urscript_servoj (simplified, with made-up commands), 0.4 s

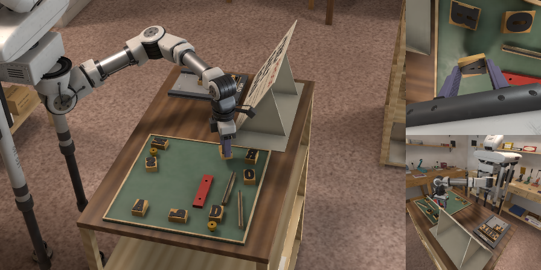R joints -46 106 91 89 74 88 -70, 797 3 70, 1 -1 -100, 46 -89 2, 49. Torso joints 613. Base. Camera 1181 -1363 1226, -25 75 -61, 96 28 -5
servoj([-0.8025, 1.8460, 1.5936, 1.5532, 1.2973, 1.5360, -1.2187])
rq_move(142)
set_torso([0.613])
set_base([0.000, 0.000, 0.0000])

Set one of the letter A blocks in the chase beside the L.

servoj([-1.0444, 1.8281, 1.4955, 1.7229, 1.3097, 1.5870, -0.7513])
rq_move(162)
set_torso([0.611])
